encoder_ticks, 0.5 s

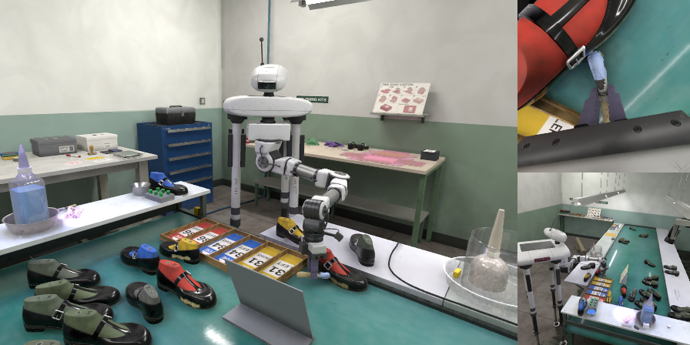R joints -55 82 89 90 102 87 -133, 810 92 734, 10 1 -100, 99 13 10, 14. Torso joints 524. Base. Camera 1774 -179 1326, -97 8 -24, 8 100 2
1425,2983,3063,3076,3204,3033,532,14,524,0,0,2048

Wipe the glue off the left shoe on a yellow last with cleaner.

1478,2987,3059,2958,3191,3028,585,0,524,0,0,2049
